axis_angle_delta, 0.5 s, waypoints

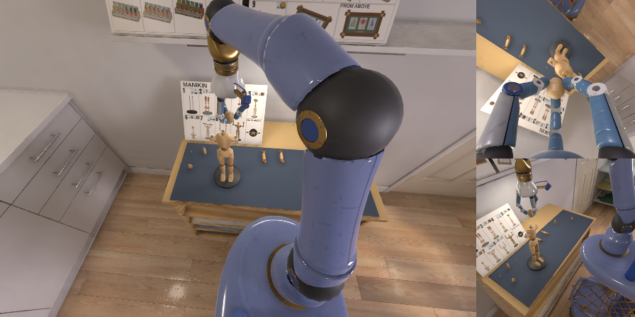R 450 223 389, 0 -1 -100, -13 99 -1, 25, tips 0 -20 146, 17 11 146, -19 11 146. Base. Camera 12 158 790, 57 5 -82, 9 -100 0

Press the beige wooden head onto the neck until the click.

position: -0.5 2.4 1.2; rotation: 0.91 0.40 0.13 0.4; gripper: 1.0; thumb: -0.1 0.8 -0.3; index: -1.0 -0.7 -0.5; middle: 0.8 -0.4 -0.3
